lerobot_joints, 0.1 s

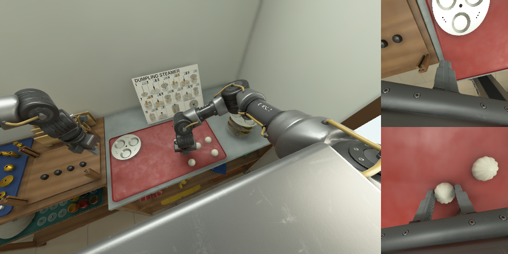R joints 68 16 -109 97 -68 -35 6, 452 -130 26, 20 -6 -98, -26 -96 0, 40. L joints 96 34 -116 99 -67 1 -55, 521 267 187, 0 0 -100, -50 -87 0, 0. Torso joints 859. Base. Head -22 54. Camera 118 -27 745, 54 -22 -81, -37 -93 0
{"right_j1.pos": 68.3, "right_j2.pos": 15.6, "right_j3.pos": -109.4, "right_j4.pos": 96.5, "right_j5.pos": -68.2, "right_j6.pos": -35.2, "right_j7.pos": 5.6, "right_grip.pos": 36, "left_j1.pos": 95.6, "left_j2.pos": 33.7, "left_j3.pos": -115.8, "left_j4.pos": 99.5, "left_j5.pos": -66.8, "left_j6.pos": 1.2, "left_j7.pos": -55.1, "left_grip.pos": 0, "t1.pos": 859.5, "forward.pos": 0.0, "left.pos": 0.0, "turn_left.pos": 0.0, "pan.pos": -21.9, "tilt.pos": 54.3}

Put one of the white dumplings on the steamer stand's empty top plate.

{"right_j1.pos": 69.3, "right_j2.pos": 15.7, "right_j3.pos": -108.9, "right_j4.pos": 98.2, "right_j5.pos": -70.0, "right_j6.pos": -34.7, "right_j7.pos": 7.4, "right_grip.pos": 31, "left_j1.pos": 95.6, "left_j2.pos": 33.7, "left_j3.pos": -115.8, "left_j4.pos": 99.5, "left_j5.pos": -66.8, "left_j6.pos": 1.2, "left_j7.pos": -55.1, "left_grip.pos": 0, "t1.pos": 859.6, "forward.pos": -0.2, "left.pos": -0.1, "turn_left.pos": 0.0, "pan.pos": -22.0, "tilt.pos": 54.3}
